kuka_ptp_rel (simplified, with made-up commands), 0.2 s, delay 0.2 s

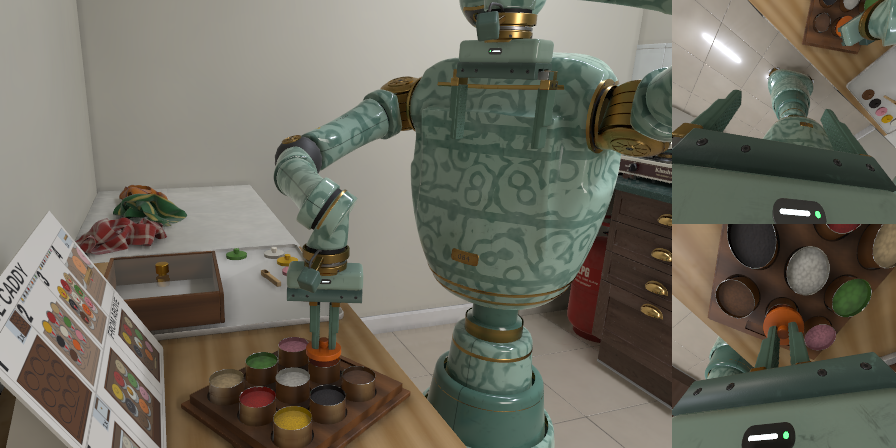R joints 77 9 -84 72 -143 105 -15, 510 -20 901, 0 -1 -100, 70 -72 1, 14. L joints 128 41 -88 116 -100 122 -144, 357 151 1222, -1 -1 -100, 0 -100 1, 110. Torso joints 356. Base. Camera 1019 510 1296, -68 -68 -27, -71 70 2

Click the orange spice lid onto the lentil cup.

R: PTP_REL {A1 -0.62, A2 -0.40, A3 -0.15, A4 -0.89, A5 -0.15, A6 -0.77, A7 -0.01}
R: GRIP(0.5)
L: PTP_REL {A1 -0.02, A2 0.15, A3 -0.05, A4 0.01, A5 -0.03, A6 -0.01, A7 -0.14}
